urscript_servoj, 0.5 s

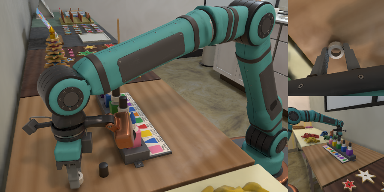R joints -26 25 78 0 76 -155, 817 372 26, 0 0 -100, 1 -100 0, 32. Base. Camera 717 821 454, -11 -89 -44, -99 12 2
servoj([-0.4574, 0.4406, 1.3649, -0.0015, 1.3285, -2.6970])
rq_move(181)
set_base([0.000, 0.000, 0.0000])

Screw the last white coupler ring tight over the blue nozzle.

servoj([-0.4433, 0.3135, 1.3783, -0.0014, 1.4433, -2.8096])
rq_move(203)
